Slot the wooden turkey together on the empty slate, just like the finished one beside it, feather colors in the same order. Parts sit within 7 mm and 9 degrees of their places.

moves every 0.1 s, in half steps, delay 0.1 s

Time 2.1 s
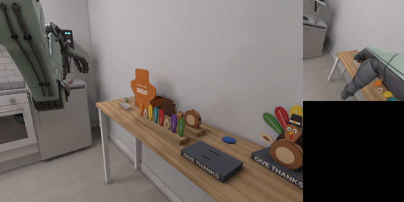C517 R389532487490597521535484592115t519487648i527625649m505626650r484626645e415538385

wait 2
Ri501500500m501500500r500488501
Ri502500500m502500500r500451492
Ri503500500m502500500r502430465
Rm502500500r503439438
Rr504471444
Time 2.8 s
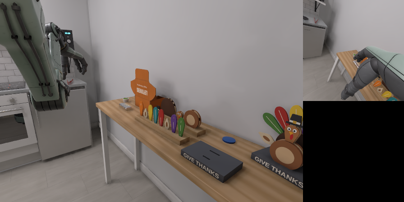C517 R389532487490597521535484592115t519487648i529625649m507626650r483577636e415538385

hold
hold
hold
R502500500r500500499
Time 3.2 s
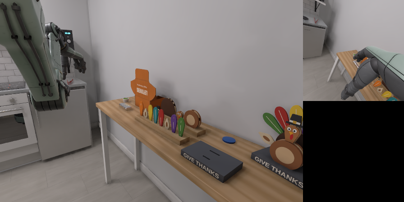C517 R389532487490597521535484592115t519487647i530625649m508626650r487548580e415538385

B500500502
R504500500 B501500504
R504500500500502500500 B501500506
R506500501 B501500507
R510500501500502500500 B501500509
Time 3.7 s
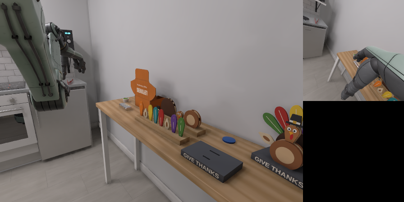C517 R389532487490597521534484593115t519487647i530625649m508626650r487548580e414539385

R512498501500502500500 B502500511
R516498502500504500500 B502500513
R521500504500504500500 B502500514
R525500503500504500500 B503500515
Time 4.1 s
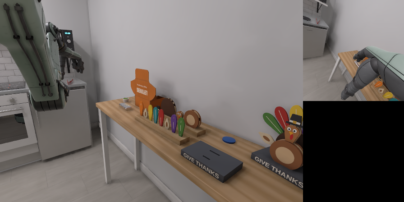C517 R387532486489597521533484593115t519487647i530625649m508626650r487548580e414539386

R526500503500506500500 B503500516
R530500503500506500500 B503500518
R533500505500506500500 B503500519
R533500505500508500500 B504500520
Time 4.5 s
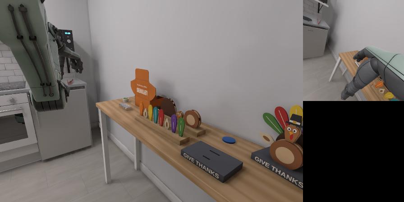C517 R385532486489597521532484593115t519487647i530625649m508626650r487548580e414539386

R535500504500508500500 B504500521
R539500506500508498500 B503500522
R543500507500508498500 B503500523
R543500505500508500500 B504500523
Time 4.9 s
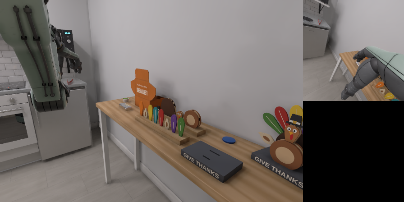C517 R384532485489597521531484594115t519487647i530625649m508626650r487548580e414540387

R545500505500510500500 B504500523
R547500507500510500500 B504500523
R547498509500510500500 B504500524
R545498507500508500500 B504500524
